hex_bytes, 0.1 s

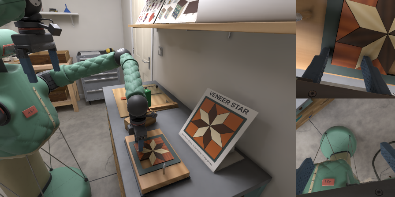R -344 143 470, 0 100 0, -2 0 -100, 110. L -42 497 502, 0 100 0, 34 0 -94, 53. Camera 553, 0 45 89, 100 0 0

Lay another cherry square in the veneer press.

8008008008008008000008028027E480080080083E
